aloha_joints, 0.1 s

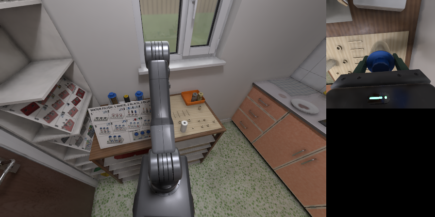R joints -7 56 64 0 59 -98, 679 7 147, 0 0 -100, 97 26 0, 71. Torso joints 535. Base. Camera -86 2 777, 69 2 -72, 2 -100 0
[-0.118, 0.976, 1.125, -0.004, 1.038, -1.716, 0.64, 0.535, 0.000, 0.000, 0.000]

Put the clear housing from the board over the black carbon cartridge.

[-0.155, 0.944, 1.113, -0.004, 1.083, -1.766, 0.55, 0.535, 0.000, 0.000, 0.000]
